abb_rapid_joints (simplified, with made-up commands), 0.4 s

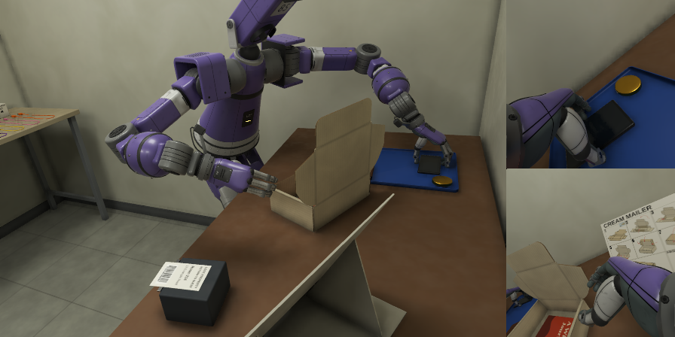R joints 30 70 3 101 120 -51 13, 488 -290 190, -3 84 -54, 100 3 0, 45, tips 15 17 124, 21 77 126, 4 77 125, -13 77 122. L joints 111 63 -107 94 44 -50 77, 578 364 18, 1 0 -100, -93 -37 -1, 74, tips 15 -4 124, 21 -99 125, 4 -85 125, -12 -83 122. Torso joints 399. Base. Camera 1142 -776 611, -74 52 -43, 61 78 -11
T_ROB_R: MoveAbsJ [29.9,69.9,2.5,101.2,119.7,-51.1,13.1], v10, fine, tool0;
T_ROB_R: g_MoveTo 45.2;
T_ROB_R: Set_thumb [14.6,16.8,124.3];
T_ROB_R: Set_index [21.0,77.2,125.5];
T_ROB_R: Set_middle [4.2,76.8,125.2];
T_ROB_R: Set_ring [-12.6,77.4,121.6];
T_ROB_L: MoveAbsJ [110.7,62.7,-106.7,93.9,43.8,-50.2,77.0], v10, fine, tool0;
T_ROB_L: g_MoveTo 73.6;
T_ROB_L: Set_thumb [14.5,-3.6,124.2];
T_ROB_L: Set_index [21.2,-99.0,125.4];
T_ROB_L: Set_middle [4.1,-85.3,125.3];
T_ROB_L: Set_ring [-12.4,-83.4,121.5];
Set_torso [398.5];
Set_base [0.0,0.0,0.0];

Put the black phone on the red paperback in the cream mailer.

T_ROB_R: MoveAbsJ [30.4,69.9,2.0,101.1,119.6,-51.1,13.2], v10, fine, tool0;
T_ROB_R: g_MoveTo 44.9;
T_ROB_R: Set_thumb [14.7,16.6,124.3];
T_ROB_R: Set_index [20.9,78.0,125.5];
T_ROB_R: Set_middle [4.2,77.5,125.2];
T_ROB_R: Set_ring [-12.6,77.2,121.6];
T_ROB_L: MoveAbsJ [110.0,62.0,-106.7,92.6,42.7,-49.5,77.5], v20, fine, tool0;
T_ROB_L: g_MoveTo 47.9;
T_ROB_L: Set_thumb [16.5,-38.5,119.7];
T_ROB_L: Set_index [20.5,-75.2,125.9];
T_ROB_L: Set_middle [4.0,-76.9,123.9];
T_ROB_L: Set_ring [-12.4,-83.8,121.6];
Set_base [0.0,-0.1,0.0];
